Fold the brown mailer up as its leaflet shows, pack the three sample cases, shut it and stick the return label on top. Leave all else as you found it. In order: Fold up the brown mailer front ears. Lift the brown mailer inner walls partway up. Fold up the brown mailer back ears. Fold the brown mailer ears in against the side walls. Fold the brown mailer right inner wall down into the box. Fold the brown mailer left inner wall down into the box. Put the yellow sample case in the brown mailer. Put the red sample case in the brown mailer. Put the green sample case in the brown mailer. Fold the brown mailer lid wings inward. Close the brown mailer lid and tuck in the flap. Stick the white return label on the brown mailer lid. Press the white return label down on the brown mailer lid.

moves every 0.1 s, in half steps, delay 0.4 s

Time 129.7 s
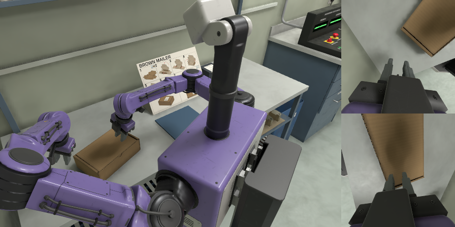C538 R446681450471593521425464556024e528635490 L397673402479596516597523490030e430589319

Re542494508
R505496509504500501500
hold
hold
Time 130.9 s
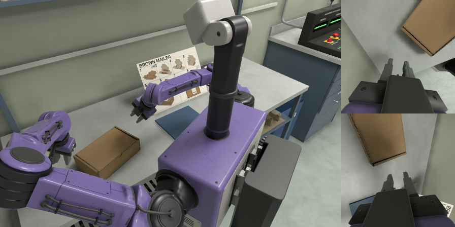C538 R458673466454582535435442549030e551633497 L398674402479597515597522489030e430589319

R599490613510514501500e640490489
R599490613510514499500e636486477
R597490614510514499500
R596490612510512499500
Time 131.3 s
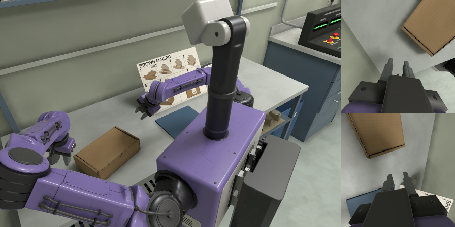C538 R467672477455580539437441550030e565632498 L398674402480597516597522489030e430589319

R596488612510514501500
R599488613510514501500
R599488613510514499500
R597490614508512499500e579484441
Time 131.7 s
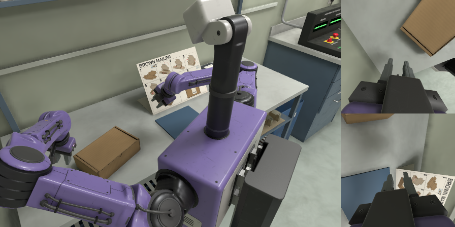C538 R483670495458578546441438552030e583630494 L398674402479597515597522489030e430589319

R596488612510512499500e567482442
R597488614510514501500
R598488612510514501500
R599488613510514501500
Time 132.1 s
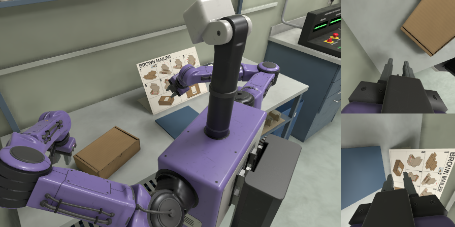C538 R502668518463575554445435553030e606626482 L398674402479597515597522489030e430589319

R598488612510514501500
R598490612510514499500
R598488612510512501500
R598488612510512501500e510496486
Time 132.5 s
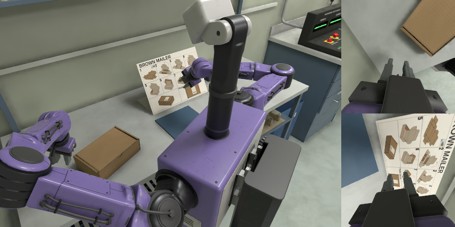C538 R517666535467572561449432553030e614624475 L398674402479597515597522489030e430589319

R598488612510514501500
R598488612510514501500
R596488612510514501500
R596488612510514501500
